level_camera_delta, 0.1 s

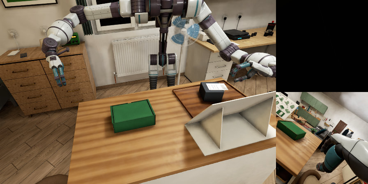R -480 458 792, 14 94 -31, 37 -34 -86, 50, tips 22 23 153, 30 93 155, 6 93 155. L 560 487 807, -79 61 7, 61 79 -4, 34, tips 21 -31 153, 30 -85 155, 6 -86 154. Base. Camera 640, -3 57 82, 100 5 0

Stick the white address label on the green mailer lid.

R500500500500500500501t500500500i500499500 L500518501500501499501t500501500i500500499m499500500
